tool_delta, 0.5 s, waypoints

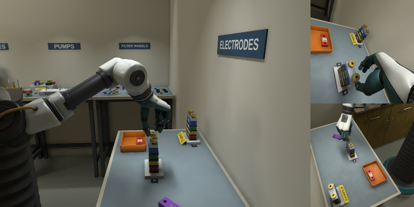R -7 267 665, 0 100 1, 66 -1 75, 32, tips 15 23 124, 24 70 125, 7 70 125, -10 41 65, -22 39 59. Base. Camera 432, 0 26 97, 100 0 0

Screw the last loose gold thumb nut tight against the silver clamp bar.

R502496491500500504513t500490501i500511501m500511500r500499501l500500500 B500500500
